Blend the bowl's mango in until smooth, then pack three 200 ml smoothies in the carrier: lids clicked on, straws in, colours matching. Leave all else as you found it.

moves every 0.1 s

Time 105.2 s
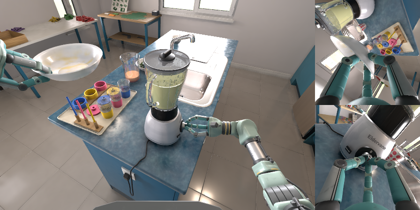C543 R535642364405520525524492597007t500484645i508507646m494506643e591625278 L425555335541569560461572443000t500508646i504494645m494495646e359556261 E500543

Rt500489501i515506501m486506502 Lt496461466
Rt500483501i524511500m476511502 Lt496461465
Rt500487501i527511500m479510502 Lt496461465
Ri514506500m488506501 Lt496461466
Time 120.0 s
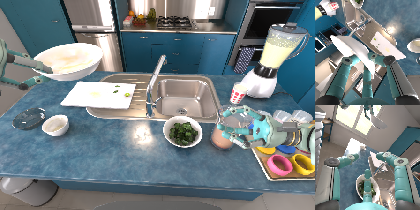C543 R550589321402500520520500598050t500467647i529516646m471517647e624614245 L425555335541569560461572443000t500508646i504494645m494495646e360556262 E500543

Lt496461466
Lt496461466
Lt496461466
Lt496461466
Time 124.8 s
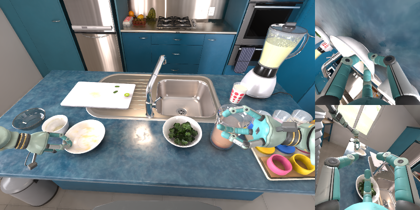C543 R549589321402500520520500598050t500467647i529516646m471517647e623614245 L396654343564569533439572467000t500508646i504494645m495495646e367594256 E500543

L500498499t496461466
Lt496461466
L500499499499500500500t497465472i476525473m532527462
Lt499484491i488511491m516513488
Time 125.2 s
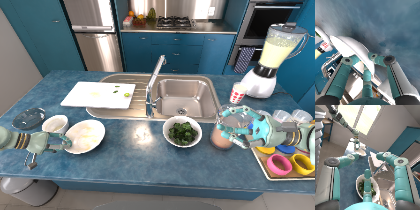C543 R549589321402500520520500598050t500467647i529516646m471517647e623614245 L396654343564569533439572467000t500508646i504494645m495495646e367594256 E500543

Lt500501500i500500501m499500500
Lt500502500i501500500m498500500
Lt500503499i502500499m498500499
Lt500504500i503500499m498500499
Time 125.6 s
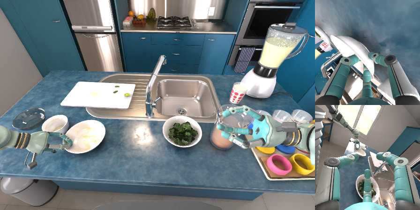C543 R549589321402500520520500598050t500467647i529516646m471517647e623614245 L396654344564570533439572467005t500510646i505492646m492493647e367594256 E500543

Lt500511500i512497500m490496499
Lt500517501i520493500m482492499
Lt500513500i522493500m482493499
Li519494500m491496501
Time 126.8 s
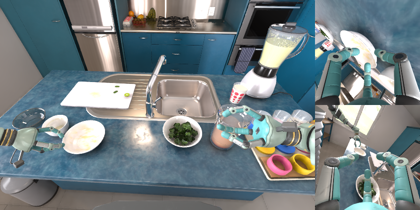C543 R550589321402500520520500598050t500467647i529516646m471517647e623614245 L391642340564570533439572467040t500527646i526485647m476486647e362586252 E500543

L499430499503510504500i498501500
L509424505504514506500
L515420509504517507500
L520420511505518507500
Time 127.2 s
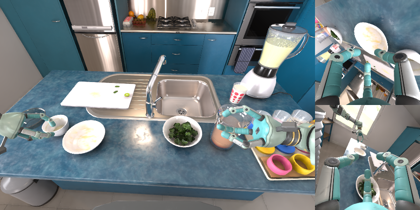C543 R550589321402500520520500598050t500467647i529516646m471517647e623614245 L391621340564572527432569478039t500527646i524486647m476486647e360577254 E500543

L524422512506519507500
L536435513508522508500
L551450514511526510500
L565463515514530511500
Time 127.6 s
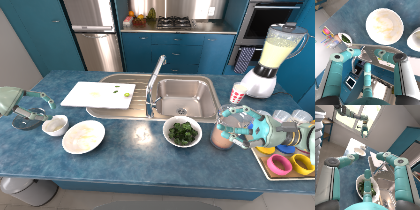C543 R549589321402500520520500598050t500467647i529516646m471517647e623614245 L398602344563575520424565495039t500527646i524486647m476486647e363573265 E500543

L574470514516532512500
L578471511517534514500
L580470508518535515500
L578468503520536517500
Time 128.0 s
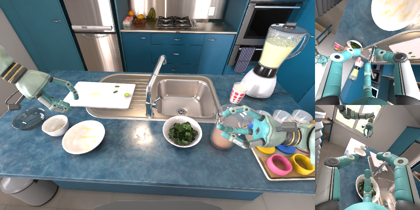C543 R549589321402500520520500598050t500467647i529516646m471517647e623614245 L423591348557581511421550536039t500527646i524486647m476486647e371573281 E500543

L575467499520537519500
L570467494521536520500
L565468491521536522500
L559469488521535523500
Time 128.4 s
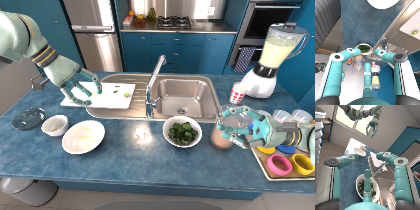C543 R549589321402500520520500598050t500467647i529516646m471517647e623614245 L442583348545589509432527568039t500527646i524486647m476486647e382566296 E500543

L553470485521534524500
L546472483520533525500
L540473482520532527500
L532475482519530528500e532448519
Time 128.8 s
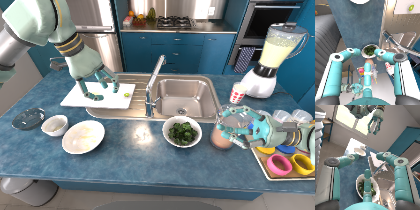C543 R549589320402500520520500598050t500467647i529516646m471517647e622614245 L459574344522596518463491592039t500527646i524486647m476486647e392554306 E500543

L525477482519528528500e528444512
L517481485515522524500e521450506
L511486488512516518500e517462503
L505491492507510511500e510477501
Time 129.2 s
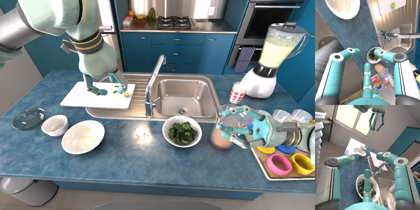C543 R549589321402500520520500598050t500467647i529516646m471517647e622614245 L465568340503595531493469595039t500527646i524486647m476486647e400538309 E500543

hold
hold
hold
hold
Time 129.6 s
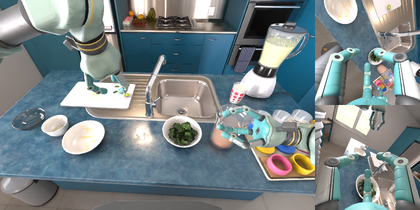C543 R549589321402500520520500598050t500467647i529516646m471517647e622614245 L466567340500594534499466594039t500527646i524486647m476486647e401535309 E500543

hold
hold
hold
hold
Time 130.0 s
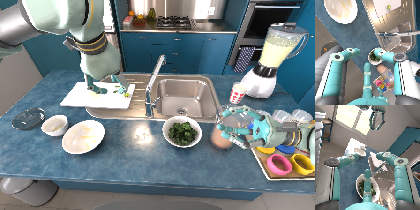C543 R549589321402500520520500598050t500467647i529516646m471517647e622614245 L466567339500594534499466594039t500527646i524486647m476486647e401535309 E500543

L497499498
hold
hold
hold
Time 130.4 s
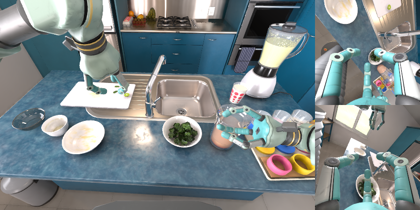C543 R549589321402500520520500598050t500467647i529516646m471517647e622614245 L466567339500594534499466594039t500527646i524486647m476486647e400535309 E500543

hold
B500499500
B500496500
B500491500
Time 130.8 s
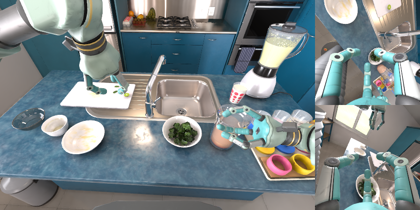C543 R549589321402500520520500598050t500467647i529516646m471517647e623614245 L466567339500594534499466594039t500527646i524486647m476486647e401535309 E500543

B501484499
B501478499
B501472499
B501466499
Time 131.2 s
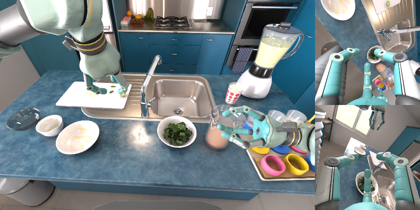C543 R550589321402500520520500598050t500467647i529516646m471517647e623614245 L466567339500594534499466594039t500527646i524486647m476486647e402535309 E500543

B502461498
B502456498
B502452498
B502447498
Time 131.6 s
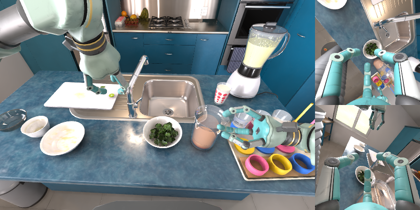C543 R550589321402500520520500598050t500467647i529516646m471517647e623614245 L466567339500594534499466594039t500527646i524486647m476486647e401535309 E500543

B502444498
B502440497
B502437497
B502434497
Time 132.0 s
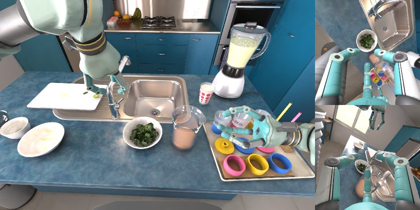C543 R550589321402500520520500598050t500467647i529516646m471517647e623614245 L466567339500594534499466594039t500527646i524486647m476486647e401535309 E500543

B502432497
B502431497
B503430497
B503429497
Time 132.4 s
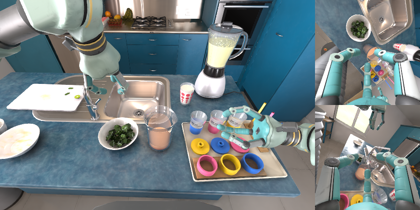C543 R549589321402500520520500598050t500467647i529516646m471517647e622614245 L466567339500594534499466594039t500527646i524486647m476486647e400535309 E500543

B503429497
B502430497
B502431498
B502433498
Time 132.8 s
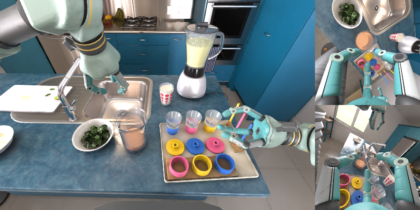C543 R549589320402500520520500598050t500467647i529516646m471517647e622614245 L466567339500594534499466594039t500527646i524486647m476486647e400535308 E500543

B503435497
B503438497
B502440497
L498499500 B502444498
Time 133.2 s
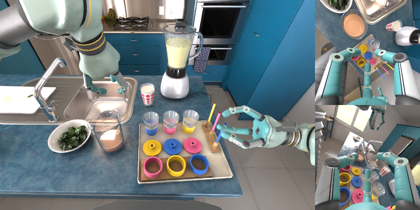C543 R549589321402500520520500598050t500467647i529516646m471517647e622614245 L465567339500594534499466594039t500527646i524486647m476486647e400535309 E500543

B502448498
B502453498
B501458498
B501463498
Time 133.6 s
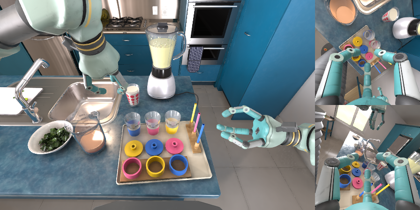C543 R549589320402500520520500598050t500467647i529516646m471517647e621614245 L465567339499594534499466594039t500527646i524486647m476486647e399535308 E500543

B501468499
B501473499
B501479499
B501485499
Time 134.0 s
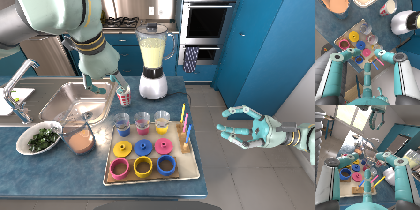C543 R549589321402500520520500598050t500467647i529516646m471517647e621614245 L465567339500594534499466594039t500527646i524486647m476486647e399535308 E500543

B501492500
hold
hold
hold
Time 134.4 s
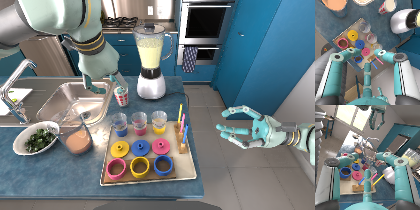C543 R549589321402500520520500598050t500467647i529516646m471517647e622614245 L465567339500594534499466594039t500527646i524486647m476486647e399535308 E500543

hold
hold
hold
hold
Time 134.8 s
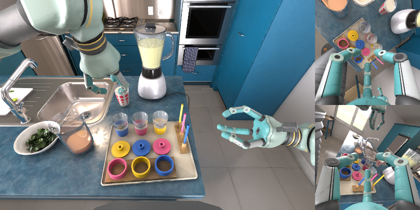C543 R549589321402500520520500598050t500467647i529516646m471517647e622614245 L466567339500594534499466594039t500527646i524486647m476486647e401535309 E500543

hold
hold
L496505502499500500500t500503500i502499500m498499500
L494513508497500500500t500511500i510494500m490494500
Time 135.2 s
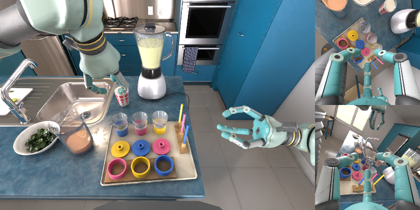C543 R549589321402500520520500598050t500467647i529516646m471517647e622614245 L466567339500594534499466594039t500528646i524486647m476486647e400535309 E500543

L491528518493500500500t500519500i517490500m483490500
L487542527490500500500t500525500i522487500m478487500
L484554535487500500500i517490500
Re499501502 L481562540486501500500e507561508
